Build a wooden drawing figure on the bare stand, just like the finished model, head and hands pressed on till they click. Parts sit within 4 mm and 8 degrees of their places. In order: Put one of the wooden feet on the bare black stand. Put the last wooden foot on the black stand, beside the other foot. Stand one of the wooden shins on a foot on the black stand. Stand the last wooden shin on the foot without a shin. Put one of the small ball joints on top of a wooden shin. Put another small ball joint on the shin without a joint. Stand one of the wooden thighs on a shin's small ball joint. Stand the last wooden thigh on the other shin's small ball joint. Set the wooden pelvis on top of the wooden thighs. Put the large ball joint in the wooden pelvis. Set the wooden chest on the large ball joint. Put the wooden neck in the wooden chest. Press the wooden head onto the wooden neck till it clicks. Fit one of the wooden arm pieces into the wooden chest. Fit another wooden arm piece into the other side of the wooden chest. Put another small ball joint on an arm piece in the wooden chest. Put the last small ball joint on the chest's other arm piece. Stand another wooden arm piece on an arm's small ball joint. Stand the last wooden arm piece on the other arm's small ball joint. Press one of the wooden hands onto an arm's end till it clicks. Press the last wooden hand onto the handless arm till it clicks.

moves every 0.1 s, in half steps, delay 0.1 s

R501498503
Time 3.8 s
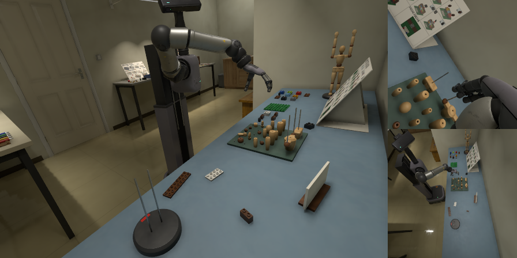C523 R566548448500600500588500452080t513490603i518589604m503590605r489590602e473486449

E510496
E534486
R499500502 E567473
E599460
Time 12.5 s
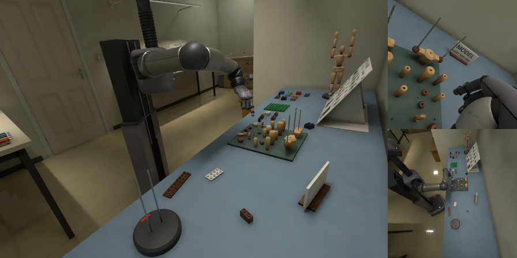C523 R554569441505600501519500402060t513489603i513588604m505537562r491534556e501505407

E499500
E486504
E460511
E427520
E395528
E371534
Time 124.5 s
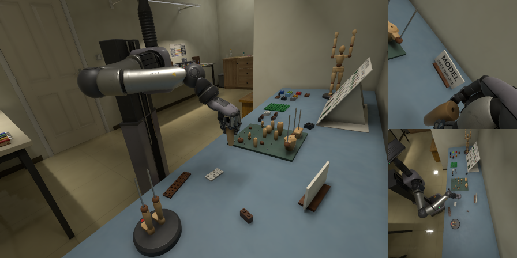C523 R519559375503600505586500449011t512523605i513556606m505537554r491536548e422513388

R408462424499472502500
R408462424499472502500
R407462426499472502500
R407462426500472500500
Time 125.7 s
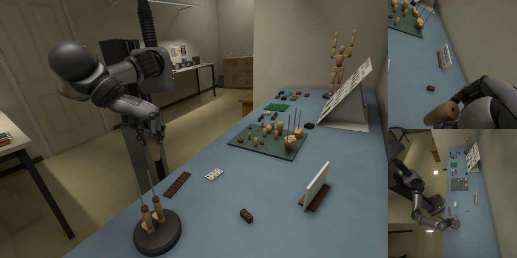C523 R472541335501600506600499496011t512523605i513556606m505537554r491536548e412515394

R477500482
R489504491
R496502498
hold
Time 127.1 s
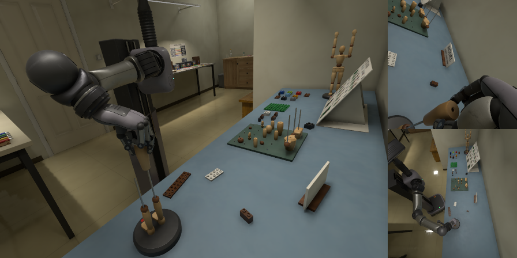C523 R468545333501600506600499499011t514523605i513556606m505537554r491536548e413516393

R501506503
hold
R502500501
hold
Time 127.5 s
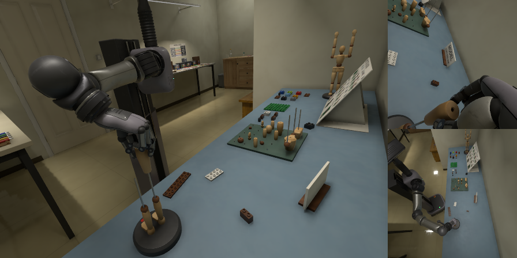C523 R468547333501600506600499499011t514523605i513556606m505537554r491536548e413516393

hold
Rt500508498
hold
hold
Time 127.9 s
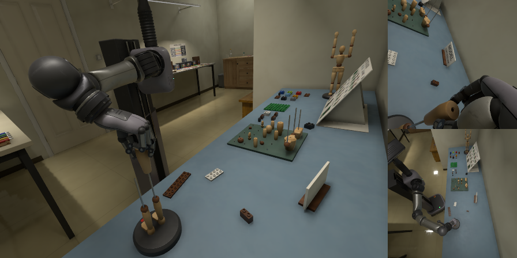C523 R468547333501600506600499499011t513523605i513556606m505537554r491536548e413516393

hold
R503498503
hold
hold
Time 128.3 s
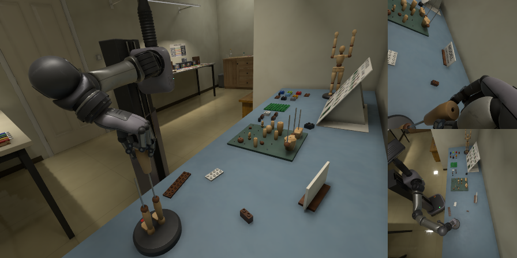C523 R469547333501600506600499499011t513523605i513556606m505537554r491536548e413516393

hold
R501504503
R502508501502500501500
R502520501504500500500
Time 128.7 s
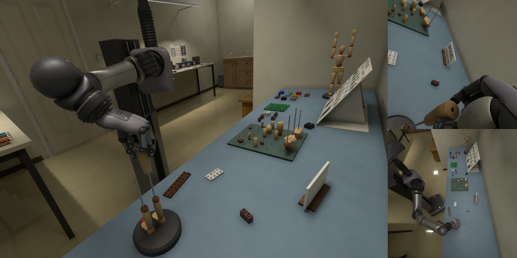C523 R469547333501600506600499499011t513523605i513556606m505537554r491536548e413516393

R502532501506500500500
R502546501511500500500
R502556501513498501500
R502560501515500500500
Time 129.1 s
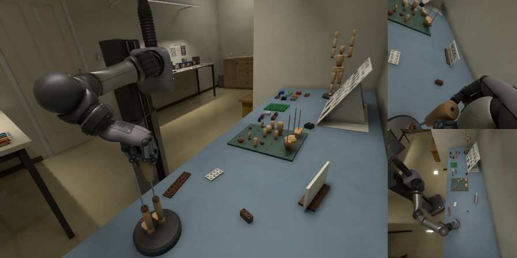C523 R469555333501599512600499499011t513523604i513556606m505537554r491536548e415517392

R502558501515500500500
R501548503512500498500
R501536503507500499500
R501522503
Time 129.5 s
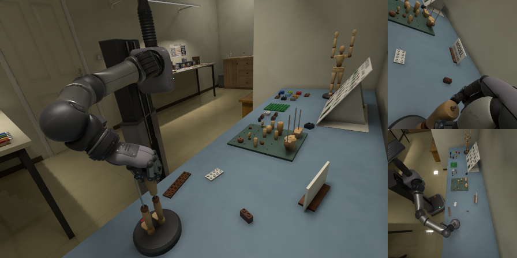C523 R469564333502598520600498499011t512523604i513556606m505537554r491536548e418518391

R501512503502500501500
hold
hold
hold
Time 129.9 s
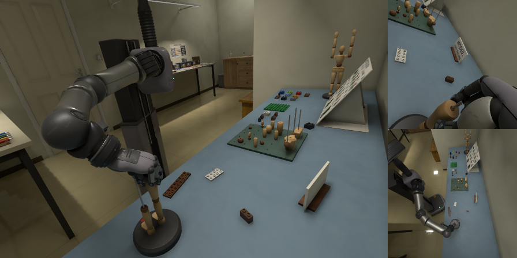C523 R469566333502598521600499499013t512521605i513557606m505537554r491536548e419518390

Rt500504500i500495499
Rt500499500i500499500
Rt500499500i500502500
R501500503t500498500i500503500
Rt500497500i500504500
Rt500493500i500507500m500500502r500499502
Rt500495500i500505500m500500505r500499504
Rt501497500m500500505r500499505
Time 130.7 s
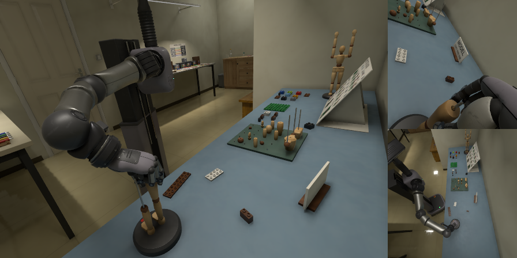C523 R469566333502598521600499499019t512518605i513562606m505537555r491535549e419518390

Rt501499500m500500505r500499504
Ri500499500m500500504r500499503
hold
Rr500500502
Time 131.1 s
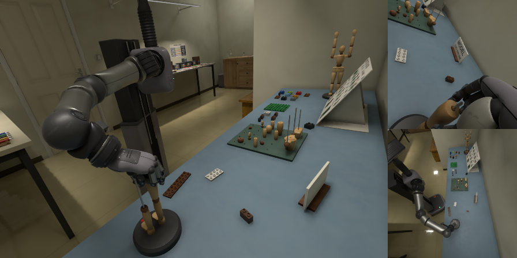C523 R469566333502598521600499499021t513516605i513563606m505537562r491534554e419518390

R501496503
R502490501
R502480501
R501468503
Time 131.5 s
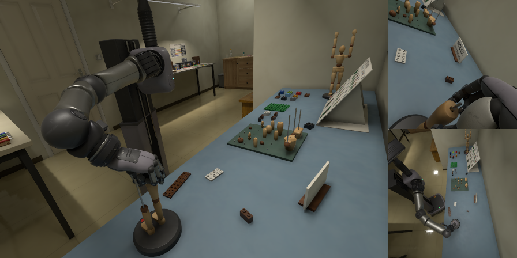C523 R469565333502598521600499499021t513516605i513563606m505537562r491534556e419518390

R503454508499504502500
R506444516497508501500e478502510
R517440531497512501500
R533444546498514499500
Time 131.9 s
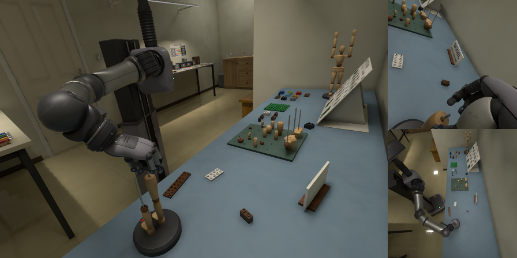C523 R470556335502598520600499495021t513516605i513563606m505537562r491534556e415518392

R554458562497516501500
R573474574496518500500
R587488582496518500500
R593496587496518498500
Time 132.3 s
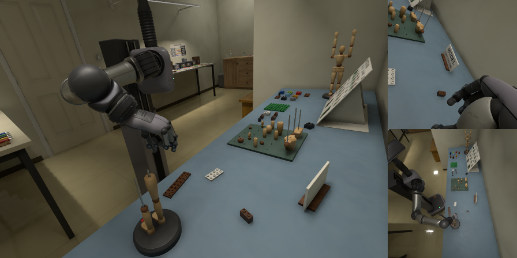C523 R482550347503598517599500484021t513516605i513563606m505537562r491534556e409518396

R597500589498518499500
R599502590498518499500
R600502588496518500500
R600502588496518500500
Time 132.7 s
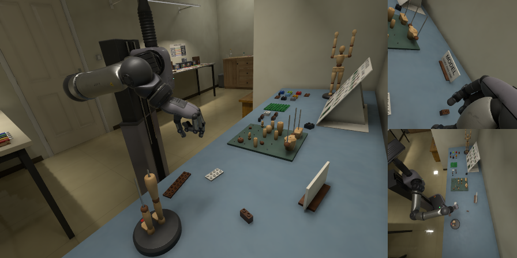C523 R501551365504599514596500472021t513516605i513563606m505537562r491534556e409515396

R600502588496518500500
R600506588498520499500
R600510588498524499500
R598516587498528499500
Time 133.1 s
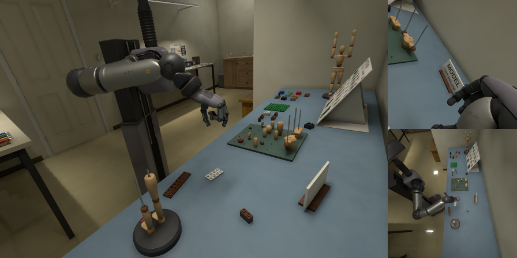C523 R517552378505599512592500461021t513516605i513563606m505537562r491534556e418512390

R599520585497530501500
R599524585497532501500
R599528583497536501500
R598530582496536500500
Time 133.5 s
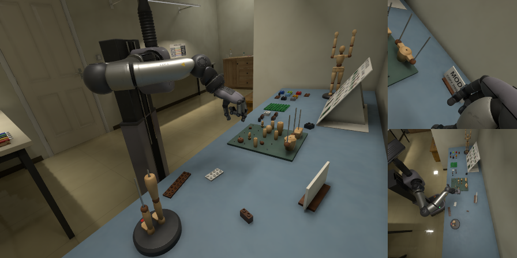C523 R537558395506599509581500442021t513516605i513563606m505537562r491534556e439510384

R598530582496538500500
R597530584497536501500
R597530584497536501500
R597530584497536501500
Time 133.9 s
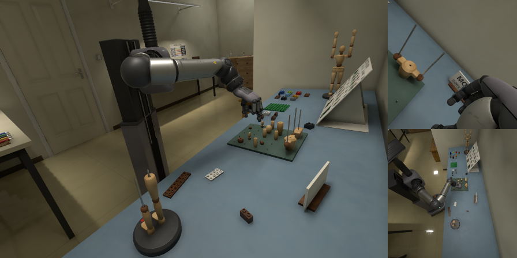C523 R555563410506600505566500425021t513516605i513563606m505537562r491534556e467509385

R597532584497534501500
R595534583499532502500
R595536583499526502500e625524590
R594538581499520502500
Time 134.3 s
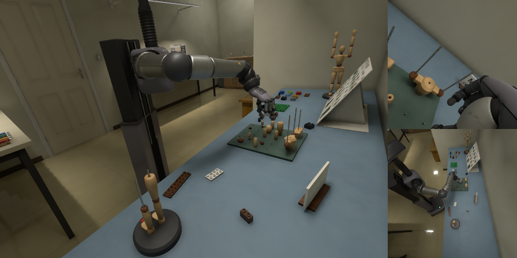C523 R570569423505600504552500414021t513516605i513563606m505537562r491534556e493511399

R588544574498514499500
R581546565498508499500
R566546554
R550542541500500500500
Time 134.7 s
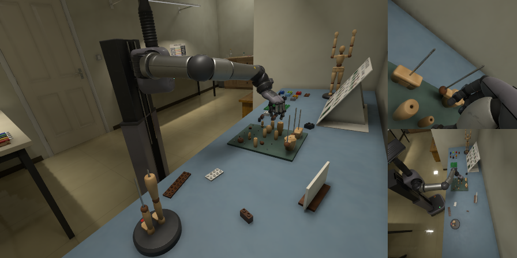C523 R585578435504600502545500411021t513516605i513563606m505537562r491534556e508516416

R532532527
R516522513
R507512505
hold
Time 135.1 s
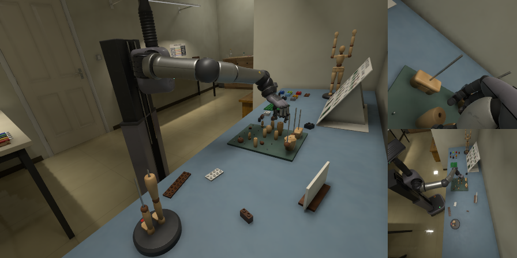C523 R590582438504600502546500411021t513516605i513563606m505537562r491534556e512519423

hold
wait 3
R497498503
hold
hold
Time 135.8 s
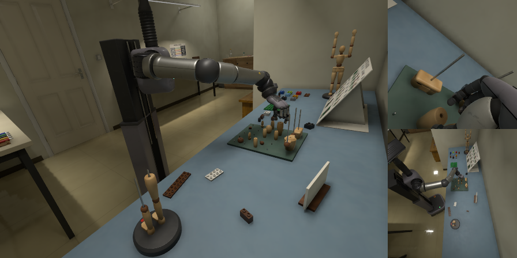C523 R590583438505600503546500411021t513516605i513563606m505537562r491534556e512519423

R497498501
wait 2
R498502499
R500506500
R500516500
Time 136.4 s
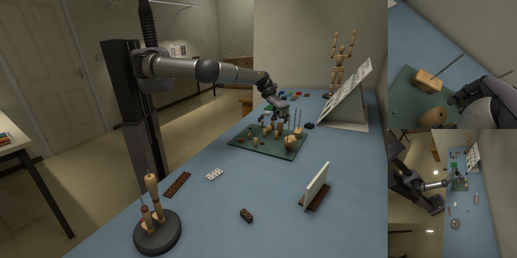C523 R589583438505600502546500411021t513516605i513563606m505537562r491534556e511519423

R499522502
R499526502e500520506
R499524502
R499520502
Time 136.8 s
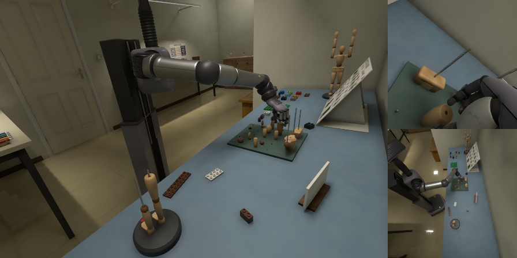C523 R590587438504600502546500411021t513516605i513563606m505537562r491534556e512522424

R498512504
hold
R497500501
hold
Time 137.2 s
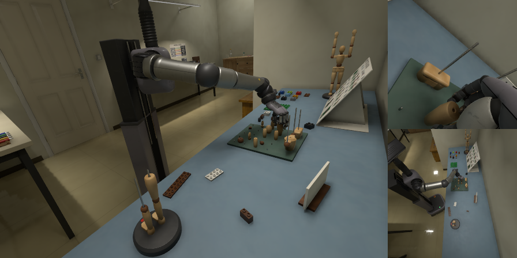C523 R590590438505600503546500411021t513516605i513563606m505537562r491534556e512523424

Rt500506500i500492500
hold
Ri500492499
Rt500505500i501491499
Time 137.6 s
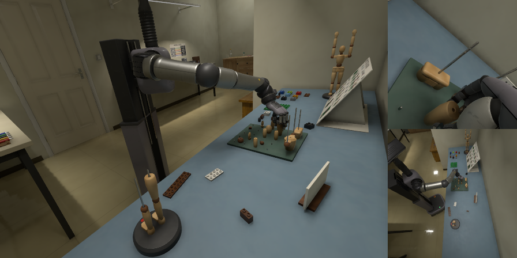C523 R589590438505600503546500411013t513520605i513556606m505537562r491534556e511523424

Rt500501499i500496499
Rt500506498i501493498m500500499r500500499
Rt501509498i501492498m500500497r500500497
hold
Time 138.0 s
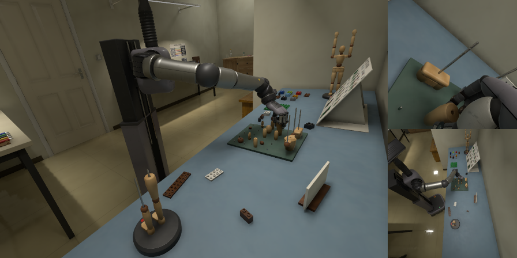C523 R589590438505600503546500411012t513520604i513554605m506537562r491534555e511523424

R499496502m500500497
R499492502i501492498m500500497r500500498
R499484502t500507499r500500498
R499476502
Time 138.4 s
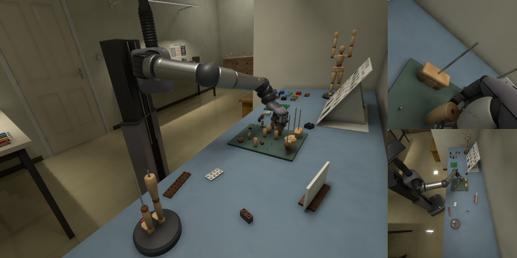C523 R590589438505600502546500411012t513521605i513554606m506537558r491534552e511523424

R499472502m500500497r500500498
R498474504
R497482501
Rt501508498r500501498
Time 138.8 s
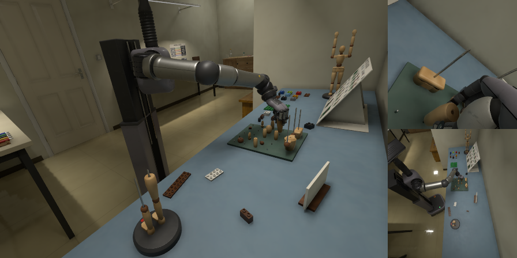C523 R590585438505600503546500411012t513521605i513554606m506537555r491534550e511520423

R499494502
hold
hold
hold
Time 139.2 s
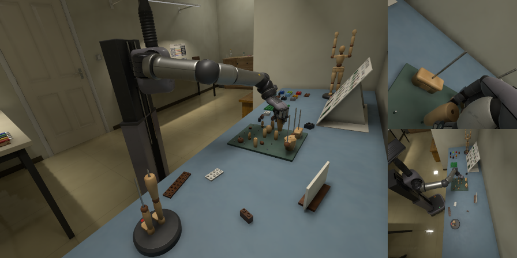C523 R590584438504600503546500411012t513521605i513554606m506537555r491535548e511520423

R496492498
R493486497
R483474489500498500500
R473464478500496500500
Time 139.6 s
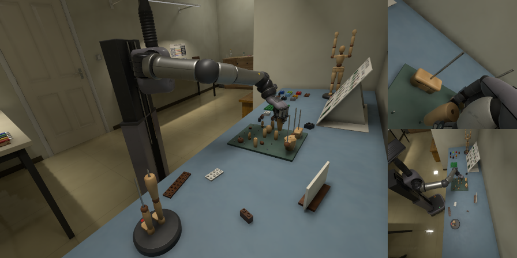C523 R589582437505600502546500411012t513521605i513554606m506537555r491535548e511519421

R456450464500494500500e463476434
R444438453500494500500e448474422
R431432443500492500500
R425430436500490500500
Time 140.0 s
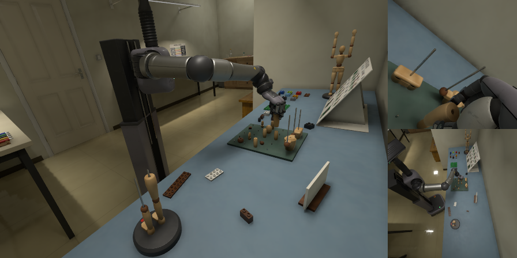C523 R578571427505600503550500414012t513521605i513554606m506537555r491535548e502514407

R420430432500488500500
R418432431499488502500
R417436430499490502500
R415444429499490502500
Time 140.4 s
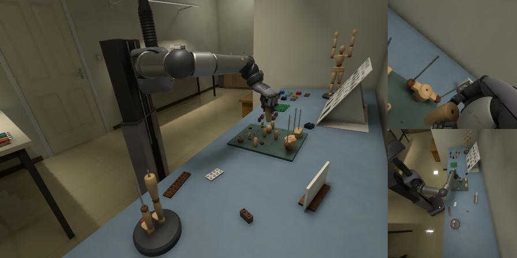C523 R565561416505600503556500417012t513521605i513554606m506537555r491535548e485507393

R414452425501490503500
R412458421501488503500
R410466421501488503500
R408470420500488500500
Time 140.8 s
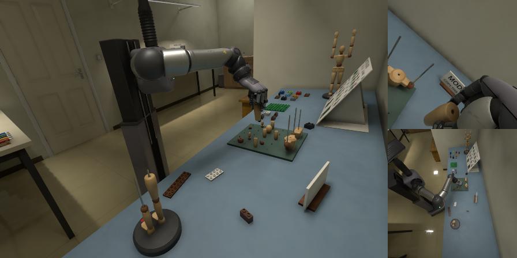C523 R549553401504600504562501421012t513521605i513554606m506537555r491535548e464506385

R409474418499490502500
R409476418501490503500
R411476419501490503500
R409476418501490503500
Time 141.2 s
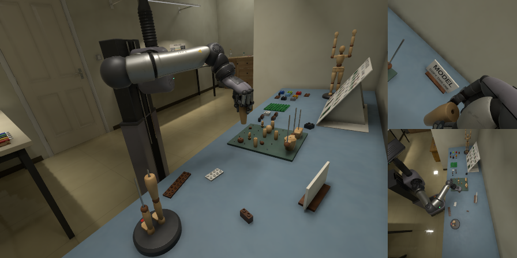C523 R533548386503600505567502426012t513521605i513554606m506537555r491535548e441509383

R408476420501490503500
R406478419501492503500e404520527
R406480419501492503500e413516531
R405482421e423516533
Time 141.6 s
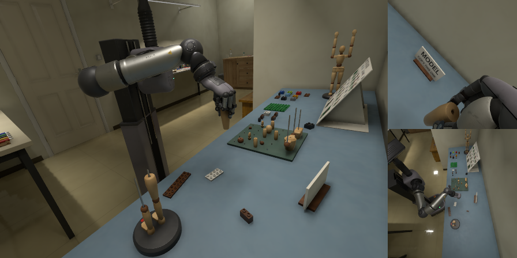C523 R516544371502600506571503430012t513521605i513554606m506537555r491535548e423513388

R405482421499494502500e434516533
R405484421501494503500
R405486421501492503500
R405488421501490503500
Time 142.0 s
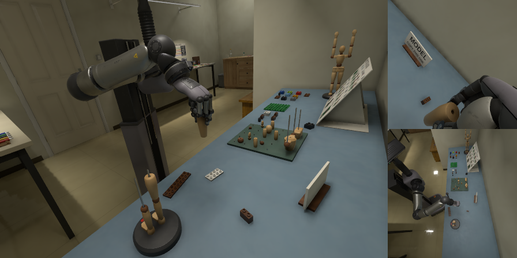C523 R498542356501600507574504433012t513521605i513554606m506537555r491535548e412516394

R405490421499488502500
R405492421499486502500
R407494422499484502500
R409494423500482500500
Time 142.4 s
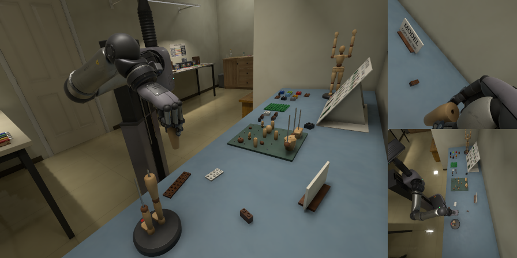C523 R481540341500600507579504439012t513521605i513554606m506537555r491535548e407518397

R416498427500484500500
R427502437500486500500
R442506452499488502500
R458508465499492502500
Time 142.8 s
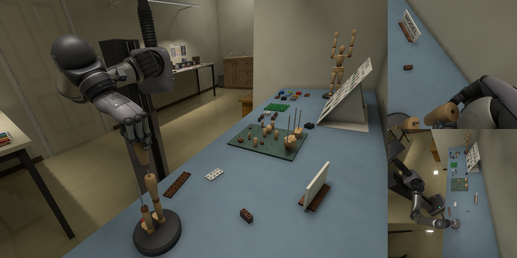C523 R467541329500600507585504447012t513521605i513554606m506537555r491535548e408518397

R476508479499496502500
R490506492
R498504499
hold
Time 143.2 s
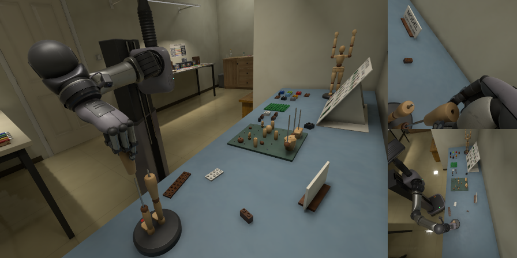C523 R464542326499600507586505449012t513521605i513554606m506537555r491535548e409518396

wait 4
R504500502
R506500502
hold
hold
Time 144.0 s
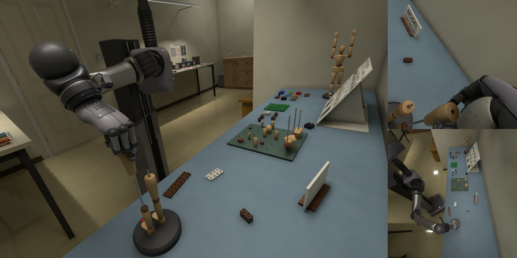C523 R464542326499600507586505448012t513521605i513554606m506537555r491535548e409518396

hold
R501502503
R501506503
R501512503
R501514503499498497500
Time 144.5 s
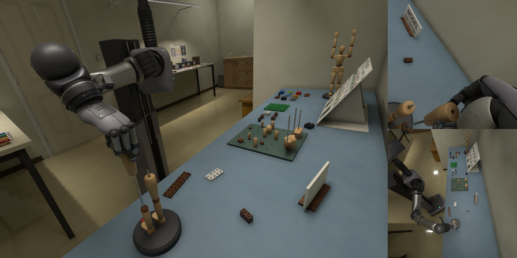C523 R464543326499600507586505448012t513521605i513554606m506537555r491535548e409518396

R501514503
R501512503
R501510503500500500500
hold
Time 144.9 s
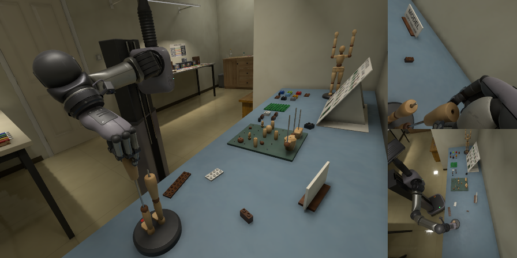C523 R464546326500600506586503449012t513521605i513554606m506537555r491535548e408519397

R502502501
hold
hold
hold
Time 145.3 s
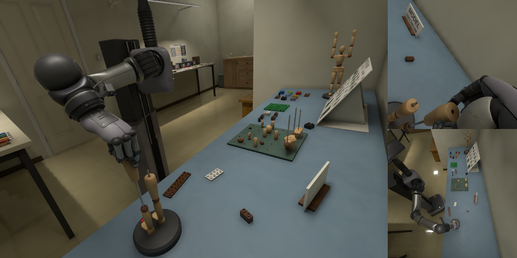C523 R464547326500600507586504449012t513521605i513554606m506537555r491535548e408519397

R501502503
R501508503
R501520503503500499500
R502532501506500496500
R500546500511502494500e508516497
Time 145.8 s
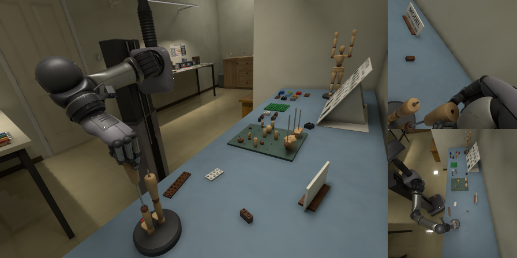C523 R464549326500600507586504449012t513521605i513554606m506537555r491535548e408520397

R500556500514502493500e512524497
R500560500514500493500e512520497
R502558501512500492500
R501548503509500493500
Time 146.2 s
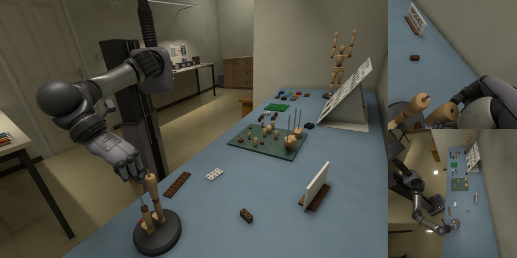C523 R464561326505598516586504449012t513521605i513554606m506537555r491535548e410523396

R501536503506500496500
R501524503505500498500
R501512503
R501504503
